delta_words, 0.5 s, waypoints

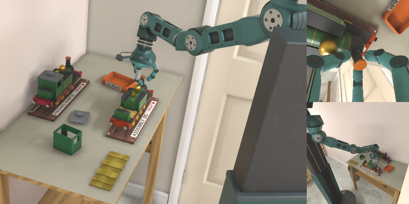R 66 874 1587, 9 96 27, 34 -28 90, 29, tips 0 -23 153, 20 11 152, -20 11 153. Base. Camera 1013, 7 52 85, 99 -12 0

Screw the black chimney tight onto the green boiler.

R right 1 away 1 ccw 65 open 1t500500500i500500500m500500500 B500500500
